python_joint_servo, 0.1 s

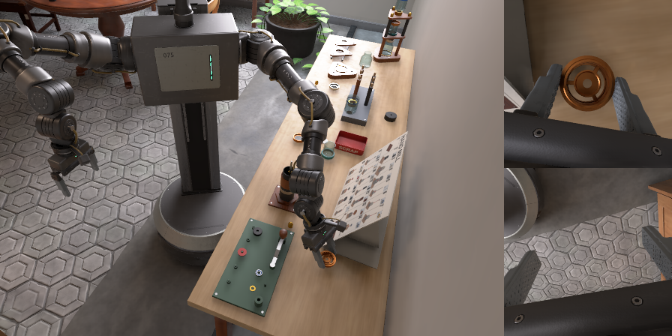R joints -47 136 40 119 -61 17 100, 459 -358 961, 0 0 -100, 83 -56 0, 110. L joints 86 22 -121 53 -54 -14 -16, 733 375 774, 40 31 -87, 61 -79 0, 55. Torso joints 681. Base. Camera 1275 7 1764, -70 14 -70, 17 98 3
right.servo_j([-0.828, 2.374, 0.698, 2.077, -1.060, 0.301, 1.752])
right.gripper.move(0.110)
left.servo_j([1.507, 0.378, -2.107, 0.934, -0.934, -0.237, -0.271])
left.gripper.move(0.055)
torso.move(0.681)
base.move(0.000, 0.000, 0.000)

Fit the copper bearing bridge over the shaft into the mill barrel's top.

right.servo_j([-0.828, 2.373, 0.698, 2.077, -1.060, 0.300, 1.752])
left.servo_j([1.645, 0.553, -2.069, 1.335, -0.932, -0.320, -0.416])
left.gripper.move(0.050)
